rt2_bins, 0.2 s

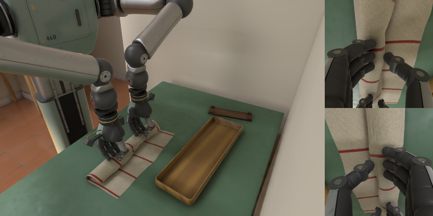R 465 -74 58, 1 1 -100, -99 -16 -1, 13, tips 0 -17 145, 23 14 146, 0 14 146, -23 14 146. L 438 75 58, 0 0 -100, 99 17 0, 12, tips 0 17 145, 23 -13 146, 0 -13 146, -23 -13 146. Camera 966 -351 601, -59 60 -54, 73 69 -3

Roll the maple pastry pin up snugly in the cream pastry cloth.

0 128 128 128 128 128 128 220 128 128 128 128 128 128 128 128 128 128 128 128 127 127 137 128 128 128 211 128 129 128 128 126 128 128 127 128 128 126 128
